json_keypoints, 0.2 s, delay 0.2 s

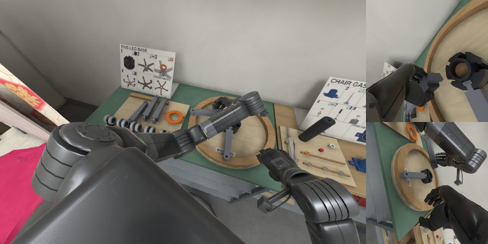R 368 -99 168, 35 -24 -91, 57 82 0, 42, tips 15 18 124, 21 75 125, 4 75 125, -12 76 122, -27 78 110. L 520 180 130, -24 34 -91, -82 -57 0, 27, tips 16 -27 124, 23 -69 125, 4 -69 125, -12 -68 122, -28 -66 110. Base. Head 39 52. Camera 54 46 651, 47 38 -80, 63 -78 -1
{"right": {"points": [326.3, -70.6, 276.7, 350.2, -124.6, 167.7, 385.5, -73.9, 167.9], "thumb": [15.0, 18.4, 124.2], "index": [21.0, 75.4, 125.1], "middle": [4.1, 75.0, 125.2], "ring": [-12.4, 76.1, 121.7], "little": [-27.4, 78.2, 109.5]}, "left": {"points": [549.0, 139.3, 238.9, 500.4, 166.7, 130.1, 539.2, 193.9, 129.9], "thumb": [15.6, -26.6, 124.1], "index": [22.6, -69.2, 125.3], "middle": [4.1, -68.7, 125.1], "ring": [-11.8, -68.0, 122.3], "little": [-27.5, -65.9, 109.6]}, "base": [0.0, 0.0, 0.000], "head": [0.681, 0.915]}

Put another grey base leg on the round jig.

{"right": {"points": [326.6, -70.2, 277.1, 350.5, -124.0, 168.0, 385.7, -73.4, 168.3], "thumb": [15.2, 18.0, 124.1], "middle": [4.1, 75.3, 124.9], "ring": [-12.5, 75.9, 121.7], "little": [-27.3, 77.8, 109.6]}, "left": {"points": [553.3, 134.9, 213.3, 509.6, 165.2, 104.5, 535.7, 184.6, 104.3], "thumb": [17.4, -68.3, 104.1], "index": [20.0, -44.2, 116.3], "middle": [4.7, -55.6, 119.9], "ring": [-11.3, -59.5, 119.9], "little": [-27.5, -66.6, 109.6]}, "base": [0.1, -0.1, 0.000]}
